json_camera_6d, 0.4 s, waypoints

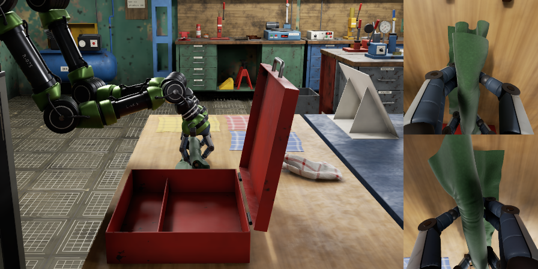R -19 82 1553, 0 96 27, -100 -1 2, 14, tips 0 -16 142, 12 15 146, -12 15 145. L -23 46 1679, 0 96 27, 100 0 -2, 3, tips 0 11 141, 12 -9 144, -12 -10 145. Base. Camera 545, 0 -96 -27
{"right": {"position": [-0.019, 0.082, 1.553], "rotation": [-0.017, 0.272, -0.962, -1.000, -0.005, 0.016], "gripper": 0.014, "thumb": [0.000, -0.016, 0.142], "index": [0.012, 0.015, 0.146], "middle": [-0.012, 0.015, 0.145]}, "left": {"position": [-0.023, 0.046, 1.679], "rotation": [0.020, -0.268, 0.963, 1.000, 0.002, -0.020], "gripper": 0.003, "thumb": [0.000, 0.011, 0.141], "index": [0.012, -0.009, 0.144], "middle": [-0.012, -0.010, 0.145]}, "base": [0.000, 0.000, 0.000]}

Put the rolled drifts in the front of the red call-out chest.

{"right": {"position": [-0.042, -0.035, 1.520], "rotation": [-0.021, 0.271, -0.962, -1.000, -0.002, 0.021], "gripper": 0.000, "thumb": [0.000, 0.008, 0.130], "index": [0.012, -0.009, 0.135], "middle": [-0.012, -0.009, 0.134]}, "left": {"position": [-0.047, -0.070, 1.646], "rotation": [0.021, -0.267, 0.964, 1.000, 0.001, -0.021], "gripper": 0.000, "thumb": [0.000, -0.012, 0.128], "index": [0.012, 0.012, 0.134], "middle": [-0.012, 0.012, 0.134]}, "base": [0.000, 0.000, 0.000]}
